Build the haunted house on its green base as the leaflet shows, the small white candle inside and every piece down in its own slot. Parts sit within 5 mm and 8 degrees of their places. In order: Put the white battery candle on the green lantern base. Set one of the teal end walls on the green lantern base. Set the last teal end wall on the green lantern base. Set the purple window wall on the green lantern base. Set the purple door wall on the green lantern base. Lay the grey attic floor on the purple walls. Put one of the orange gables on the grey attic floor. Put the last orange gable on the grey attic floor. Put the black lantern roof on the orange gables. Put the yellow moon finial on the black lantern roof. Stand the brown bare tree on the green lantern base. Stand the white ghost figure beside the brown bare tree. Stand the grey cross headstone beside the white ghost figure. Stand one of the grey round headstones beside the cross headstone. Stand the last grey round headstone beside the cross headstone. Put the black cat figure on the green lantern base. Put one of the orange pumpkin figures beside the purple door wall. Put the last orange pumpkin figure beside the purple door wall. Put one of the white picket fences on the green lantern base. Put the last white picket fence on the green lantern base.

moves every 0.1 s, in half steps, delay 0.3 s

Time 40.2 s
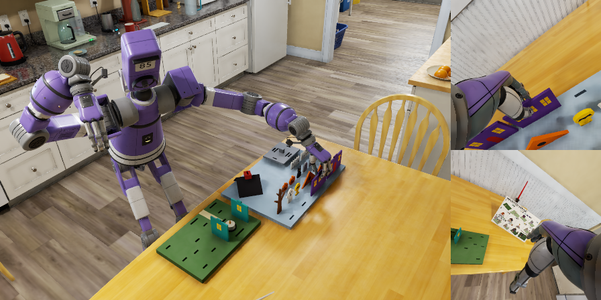C533 R397654508500600500543500410096t515488623i521606624m504606625r487607622e333657525 L588755579506600495423508563009t515465625i524441626m506440625r490460566e520708656

Lm500506500
Lt500490497i499506498m500502498
Lt501482494i498508497m500503497r500500497
Lt502477492i498510497m500506496
Lt502480492i497510496m499507496r500500497
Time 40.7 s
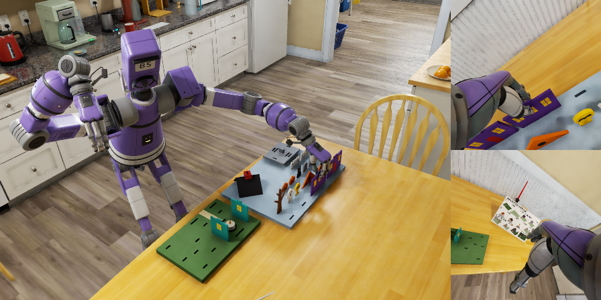C533 R397654508500600500543500410096t515488623i521606624m504606625r487607622e333657525 L588755579506600495423508563003t515465625i524446626m506447626r490460566e520708656

Lt502481493i497511496m499508496r500500497
L500496500
L500484500r500500497
L497470497
L494458492r500499497
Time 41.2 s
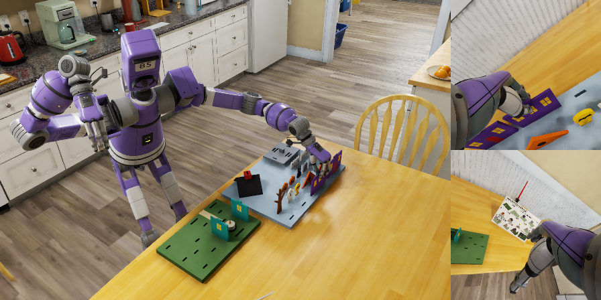C533 R397654507500600500543500410096t515488623i521606624m504606625r487607622e333657525 L588755579506600495422508563001t515462625i524446626m506445625r490460561e520708656

L482456478
L464464459
L446474440r500499499
L436486428e503506464
L432492421e501508457
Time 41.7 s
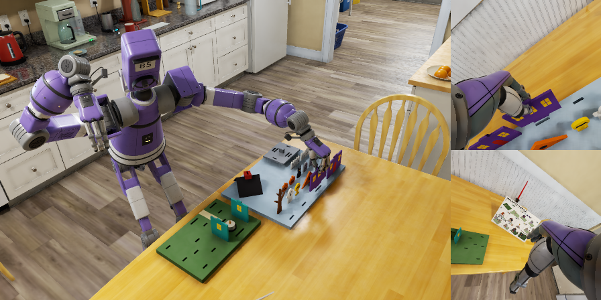C533 R397654508500600500543500410096t515488623i521606624m504606625r487607622e333657525 L585746576506600495423508563001t515462625i524446626m506445625r490459557e520706656

L430496419r500499499
L430498419
L431500418
L431502418
L431502418
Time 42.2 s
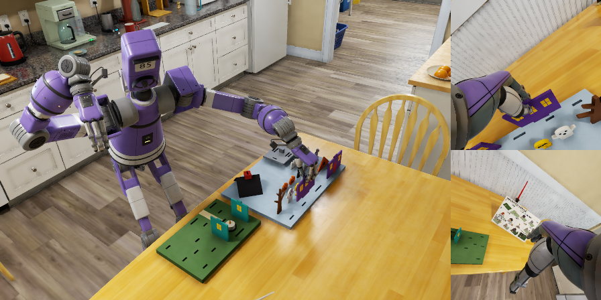C533 R397654508500600500543500410096t515488623i521606624m504606625r487607622e333658525 L567743556507600495422508563001t515462625i524446626m506445625r490457556e521708646

L430502419
L430500419e480504427
L426500421e477502430
L422500425499500499500e473504432
L417500437e471506440
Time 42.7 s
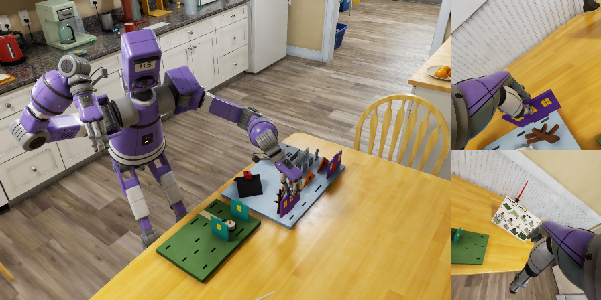C533 R397654508500600500543500410096t515488623i521606624m504606625r487607622e333658525 L549743534506600495422508563001t515462625i524446626m506445625r490457556e517712628

L409496449e471506446
L402496465e473510456
L399498480e476514467
L405500491e479514475
L412506501e481516482
